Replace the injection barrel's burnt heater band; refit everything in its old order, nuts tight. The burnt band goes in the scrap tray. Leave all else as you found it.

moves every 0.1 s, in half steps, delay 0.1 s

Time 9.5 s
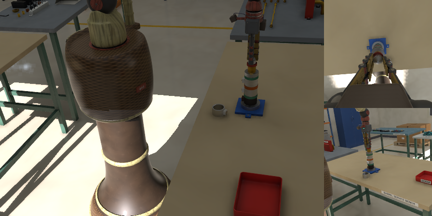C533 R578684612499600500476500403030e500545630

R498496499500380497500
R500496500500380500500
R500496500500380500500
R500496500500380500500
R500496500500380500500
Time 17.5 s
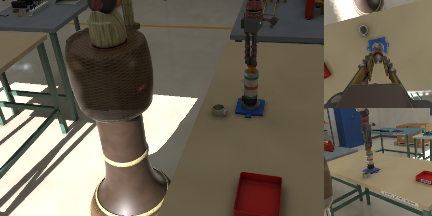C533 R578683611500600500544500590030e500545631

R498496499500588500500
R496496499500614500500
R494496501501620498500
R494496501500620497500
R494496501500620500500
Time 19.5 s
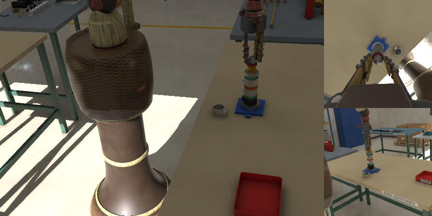C533 R578683611500600500405500470040e499545630

R497496500501620498500
R497496500501620498500
R497496500500618500500
R496496499500618500500
R497496500500620500480
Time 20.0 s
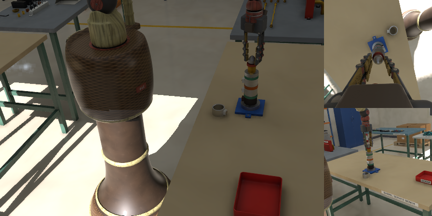C533 R579683611499600500426500567040e500545631

R497496500501620498500
R497496500500612500500
R496496499500574500500
hold
hold
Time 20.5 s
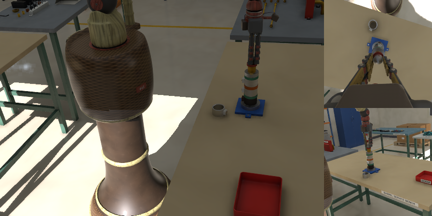C533 R579683612499600500501500600031e500545630

R497496498498500499500
hold
hold
hold
R497496498500452500500
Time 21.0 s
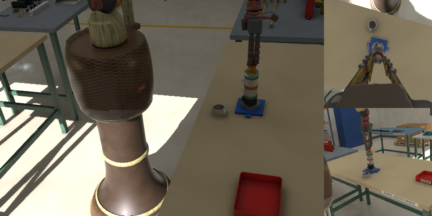C533 R579683612500600500502500600030e499545630

R496496499500406500500
R497496498498382499500
R497496498498380499500
R497496498500380500500
R497496498498378499500
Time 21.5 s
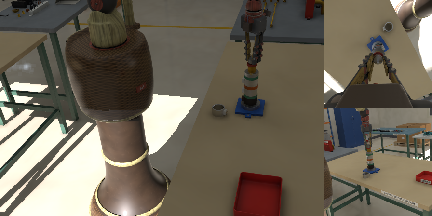C533 R578683612500600500428500570030e499545630

R497496498498378499500
R497496498498378499500
R498496499498380499500
R498496499498380499500
R498496499498380499500
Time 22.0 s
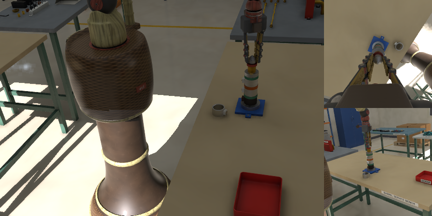C533 R578683612500600501404500473030e499545630

R498496499498378499500
R498496499498378499500
R498496499498380499500
R498496499498380499500
R498496499498378499500
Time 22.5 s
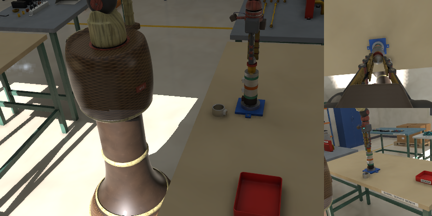C533 R578683612500600500475500403030e499545630

R498496499498378499500
R498496499498380499500
R498496499498380499500
R498496499498380499500
R498496499498380499500
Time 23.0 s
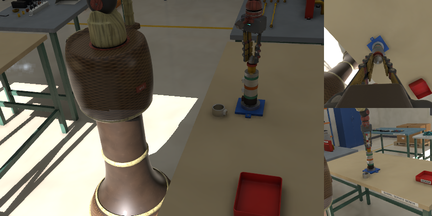C533 R578683611500600500572501430030e499545630

R498496499498382499500
R498496499498382499500
R497496500498380499500
R497496500498380499500
R497496500500380500500
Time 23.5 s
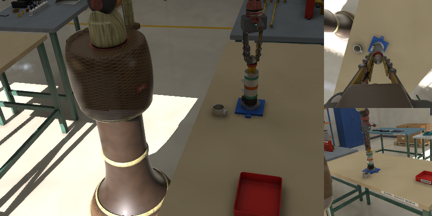C533 R578683611500600500596500527030e499545630

R497496500500380500500
R497496500500388500510
R497496500500426500500
R496496499500472500500
R496496499500532500500
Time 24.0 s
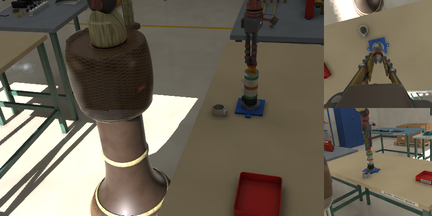C533 R579683611499600500544500590031e499545631

R496496499500576500500
R497496500501600498500
R497496500500604497500
R496496499500604500500
R496496499500604500500
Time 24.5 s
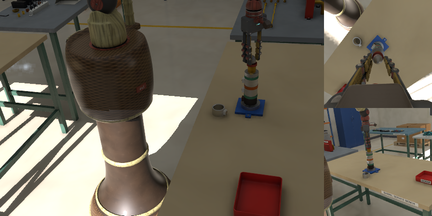C533 R579683611500600500591500541040e499545631

R497496500500604500500
R497496500500604500500
R497496500500604500500
R496496499500604500500
R497496500500604500500
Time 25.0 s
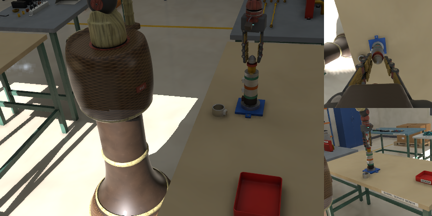C533 R579682611500600500588500453040e499545631

R497496500501604498480
R497498500501604498500
R496496499500598500500
R496496499500566500500
R497496500500524500500
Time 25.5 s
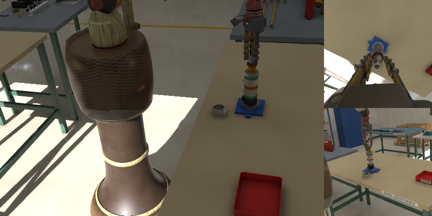C533 R579682611500600500520500402040e499545631

R497496500500468500500
R497496500500422500500
R497496498500400500500
R497496498500396500500
R497496498500396500500
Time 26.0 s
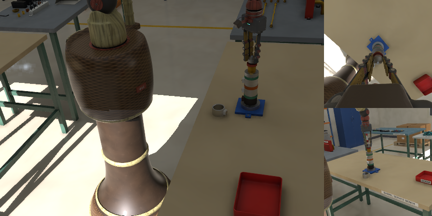C533 R578683612500600500562500422030e499545631

R498496499500394500500
R498496499498396499500
R498496499498396499500
R498496499500396500500
R498496499500396500500
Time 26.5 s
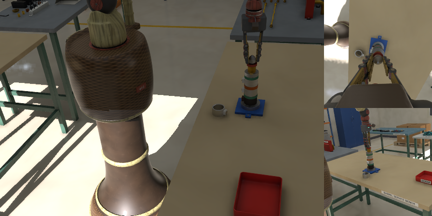C533 R578682612500600500600500501030e499545631

R498496499498396499500
R497496498498396499500
R498496499498396499500
R498496499500402500500
R498490499500436500500
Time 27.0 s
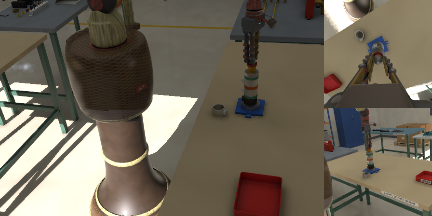C533 R578682612499600500560500580030e499545631

R497482498
R498478499500496497500
R497480500
R494488501
hold
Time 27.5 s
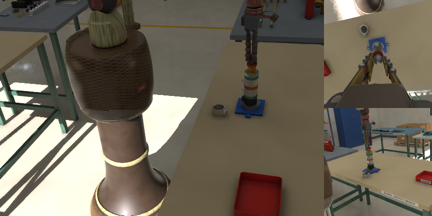C533 R579680611500600500543500590030e498544631

hold
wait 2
R496494499
R493492499
R493492499
hold
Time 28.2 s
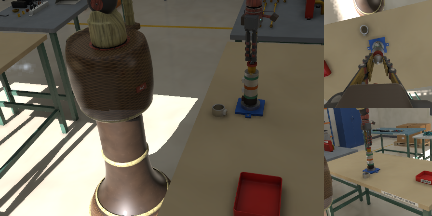C533 R578679611500600500544500590030e498543631

hold
R497494500
Re518502496
hold
hold
